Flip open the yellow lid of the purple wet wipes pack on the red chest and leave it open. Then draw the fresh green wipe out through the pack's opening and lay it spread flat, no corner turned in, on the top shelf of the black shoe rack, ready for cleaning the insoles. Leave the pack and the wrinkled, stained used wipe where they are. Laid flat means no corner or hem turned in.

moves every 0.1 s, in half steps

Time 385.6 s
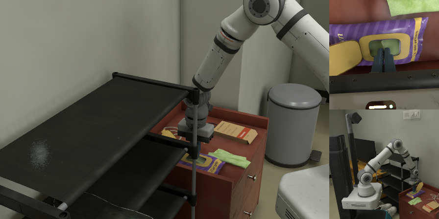C528 R522687519500600500588500453002e562551486

R487442492
R491434495
R496428499
R500424502
R499424504
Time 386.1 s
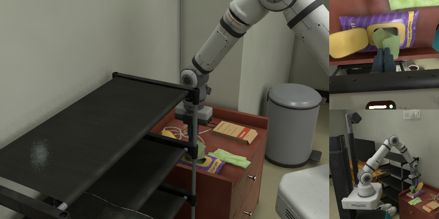C528 R520670518500600500588500453002e568541480

R500424502
R500426502
R500430502
R500440502
R500464502
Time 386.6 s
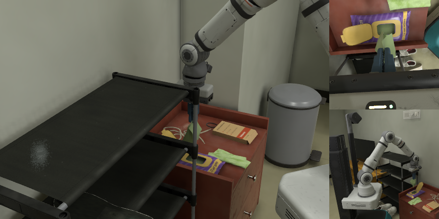C528 R520651519500600500588500453002e576533474

hold
R500500500
hold
hold
hold
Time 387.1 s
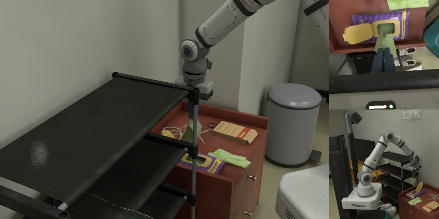C528 R520650519500600500588500453002e576532474

hold
hold
hold
hold
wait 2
R502462502506500497500
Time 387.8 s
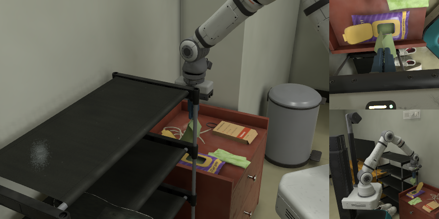C528 R520650519500600500588500453002e576532474

R501422506515500494500
R503392508521498493500
R503388508521498493500
R503384508521498493500
R503384508523498491500
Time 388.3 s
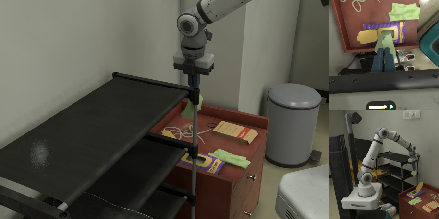C528 R521624521506598516589503454002e585524464

R505386509523498491500
R505384511521500491500
R503384510521500491500
R501384506523498491500
R495386493526498489500
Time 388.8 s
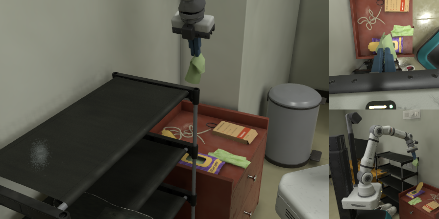C528 R522594523513592536589505456002e592519455

R487394476528498489500
R472418450530498488500
R463442425532498488500
R453466409530498488500
R452480405526498489500
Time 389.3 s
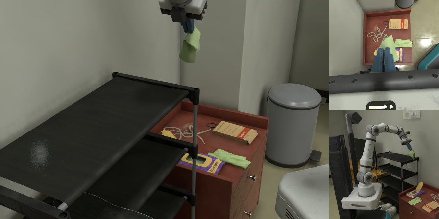C528 R514574509521578559591507459002e590518447

R455494412519498490500
R462502420513498494500
R467508429
R468512433498500500500
R472516438485502504500
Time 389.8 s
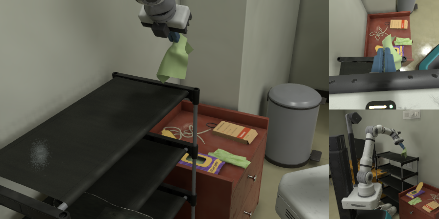C528 R504575488523571567592507460002e582521440

R475518442474502511500
R478516451466502514500
R482516453462502513500
R482516455462502513500
R482514453462502515500
